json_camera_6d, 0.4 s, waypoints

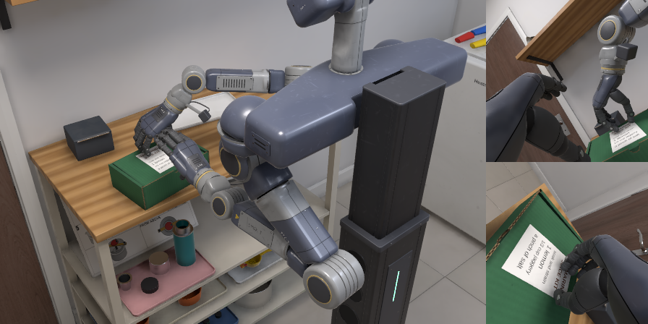R -254 -39 1617, -21 65 73, -76 36 -54, 30, tips 14 25 124, 21 69 125, 4 70 125, -12 70 122, -27 72 110. L -171 -17 1426, -57 0 83, 31 92 21, 96, tips 15 12 123, 21 -105 124, 4 -107 126, -13 -107 121, -28 -104 102. Base. Camera 994, -2 -82 -58
{"right": {"position": [-0.254, -0.039, 1.617], "rotation": [0.614, 0.667, -0.422, -0.762, 0.362, -0.537], "gripper": 0.030, "thumb": [0.014, 0.025, 0.124], "index": [0.021, 0.069, 0.125], "middle": [0.004, 0.070, 0.125], "ring": [-0.012, 0.070, 0.122], "little": [-0.027, 0.072, 0.110]}, "left": {"position": [-0.171, -0.017, 1.426], "rotation": [0.763, -0.380, 0.523, 0.314, 0.925, 0.214], "gripper": 0.096, "thumb": [0.015, 0.012, 0.123], "index": [0.021, -0.105, 0.124], "middle": [0.004, -0.107, 0.126], "ring": [-0.013, -0.107, 0.121], "little": [-0.028, -0.104, 0.102]}, "base": [0.000, 0.000, 0.000]}

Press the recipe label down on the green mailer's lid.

{"right": {"position": [-0.247, -0.041, 1.606], "rotation": [0.617, 0.664, -0.423, -0.762, 0.369, -0.532], "gripper": 0.030, "thumb": [0.015, 0.024, 0.125], "index": [0.021, 0.069, 0.126], "middle": [0.004, 0.070, 0.125], "ring": [-0.012, 0.070, 0.122], "little": [-0.027, 0.072, 0.109]}, "left": {"position": [-0.171, -0.017, 1.427], "rotation": [0.762, -0.380, 0.524, 0.314, 0.925, 0.214], "gripper": 0.096, "thumb": [0.015, 0.012, 0.124], "index": [0.021, -0.106, 0.124], "middle": [0.004, -0.107, 0.126], "ring": [-0.013, -0.107, 0.121], "little": [-0.028, -0.104, 0.103]}, "base": [0.000, 0.000, 0.000]}
